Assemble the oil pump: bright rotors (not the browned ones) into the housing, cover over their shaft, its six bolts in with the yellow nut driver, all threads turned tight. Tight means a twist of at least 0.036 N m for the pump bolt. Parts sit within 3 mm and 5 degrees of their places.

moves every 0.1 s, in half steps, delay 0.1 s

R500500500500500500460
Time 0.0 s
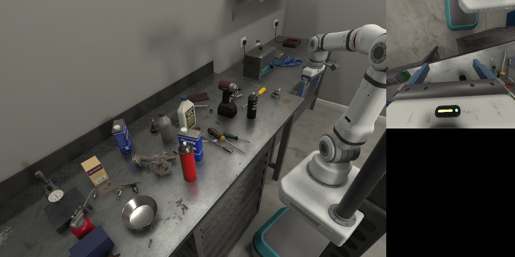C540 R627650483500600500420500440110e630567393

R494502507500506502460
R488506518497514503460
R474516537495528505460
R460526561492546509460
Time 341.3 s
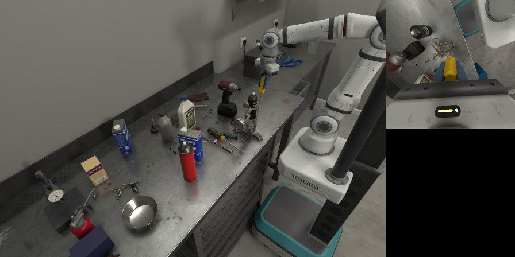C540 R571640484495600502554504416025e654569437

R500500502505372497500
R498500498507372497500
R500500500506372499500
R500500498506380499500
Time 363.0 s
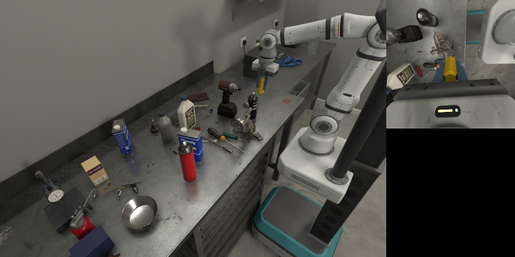C540 R570642485496600502560504420025e652569437

R500500500493624503500
R500500500493626503500
R500498502493626503500
R500498500493626503500
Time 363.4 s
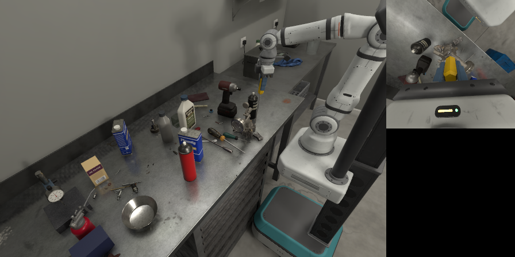C540 R570642485495600502489501401025e652569437

R500498500493624503500
R500500498495624503500
R500500498495626503500
R500500498495618503500
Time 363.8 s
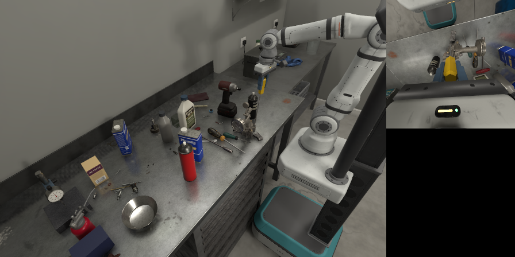C540 R570642485495600501417497444025e652569437

R497498503496576501500
R501498504498532502500
R498498502500506500500
R500500500
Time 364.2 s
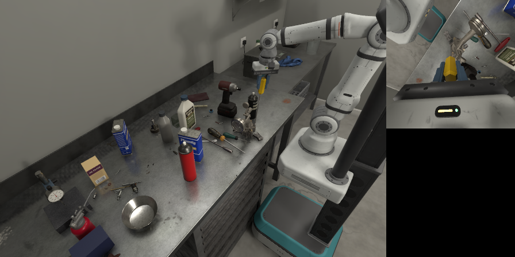C540 R570642485495600501400495497025e652569437

R500500500502500500500
hold
R500498498502508500500
R498498498502524500500
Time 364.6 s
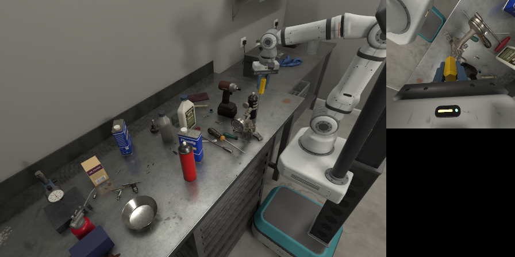C540 R570642485495600501400495498025e652569437

R498498500500536500500
R501498504498540502500
R502498500500540502500
R502498500500542502500
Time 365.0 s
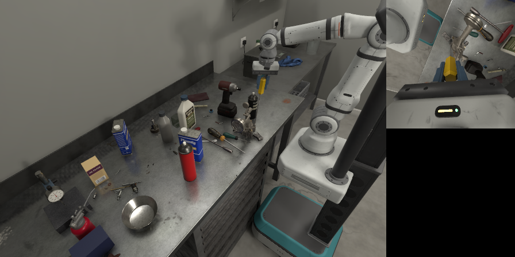C540 R570642485495600501402495522025e652569437

R498498500500532500500
R500498502500518500500
hold
hold
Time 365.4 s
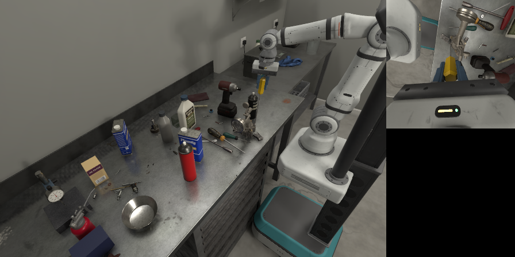C540 R570642485495600502408495539025e652569437

hold
hold
R502498500502494500500
R502498500502488500500
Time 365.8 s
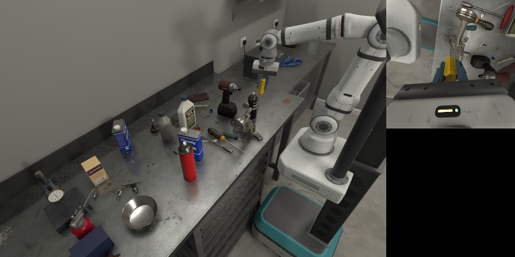C540 R570642485495600502408495539025e652569437

R502492500502486500500
R498488500502488498500
R498488500502492498500
R500494500500496500500
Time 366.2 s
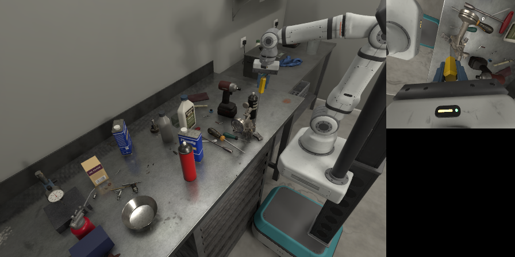C540 R570640485495600503405495531025e653569437

hold
R502500498
hold
R498498500500488498500
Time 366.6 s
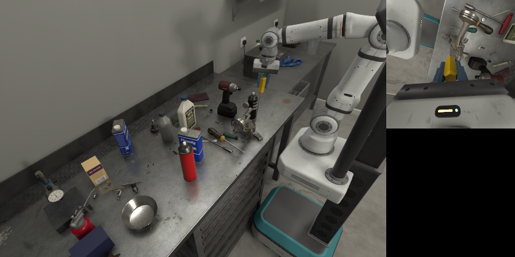C540 R570640485495600502405495530025e653569437

R500496502500466498500
R504494501502436498500
R505494503504408499500
R506494511504390499500
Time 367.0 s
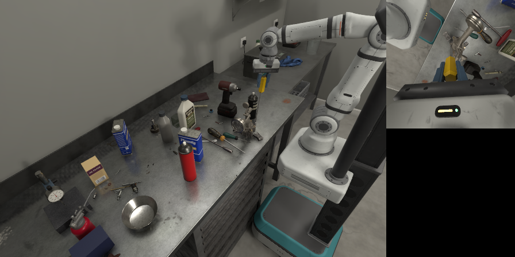C540 R570639485495600502400495500025e653569437

R499496516505382497500
R496498518505382497500
R497498514507382497500
R497498514507382497500
